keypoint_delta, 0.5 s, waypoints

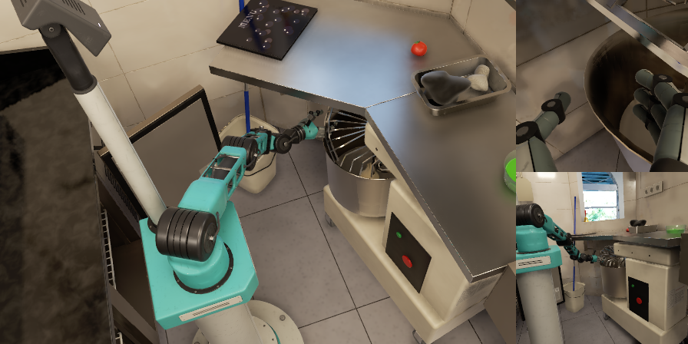R 67 1397 1225, 79 22 58, 54 21 -81, 61, tips 0 -38 122, 19 38 123, 0 38 123, -19 37 123. Camera 2077, -11 80 58, 99 14 0

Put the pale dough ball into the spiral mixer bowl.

R438476511446514544516515491t500478500i500522500m500523500r500523500
